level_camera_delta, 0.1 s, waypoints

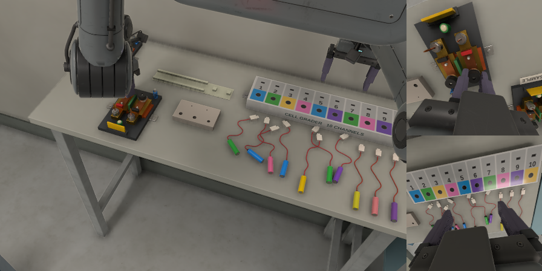R 374 634 718, 0 100 0, 94 0 -33, 94. L -206 759 801, -1 100 0, -68 0 73, 25. Base. Camera 819, 2 77 64, 100 -2 0

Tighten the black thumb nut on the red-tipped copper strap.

R500501500 L500500500500501500494 B500501500
